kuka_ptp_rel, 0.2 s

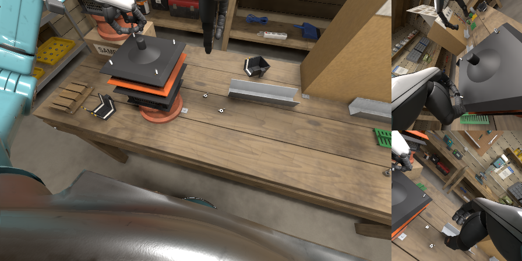R joints 132 0 -97 90 82 -84 93, 507 76 311, 2 0 -100, 100 -3 2, 41, tips 15 19 124, 24 75 126, 7 74 125. L joints 64 50 -18 92 82 -89 -41, 576 333 250, 22 3 -97, -49 87 -8, 2, tips 18 -34 106, 18 -58 107, 6 -44 64. Torso joints 219. Base. Camera 168 18 513, 45 13 -88, 27 -96 0

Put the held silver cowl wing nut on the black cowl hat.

L: PTP_REL {A1 -0.89, A2 0.10, A3 0.14, A4 0.24, A5 -0.10, A6 0.59, A7 -0.25}
L: GRIP(0.2)
